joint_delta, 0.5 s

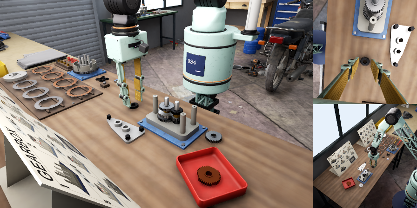R joints -6 41 125 1 14 -85, 642 68 863, 0 0 -100, 100 0 0, 47. Torso joints 159. Base. Camera 1080 636 1245, -61 -61 -50, -69 72 -3

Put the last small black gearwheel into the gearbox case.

R500516500499485501500 B500500500
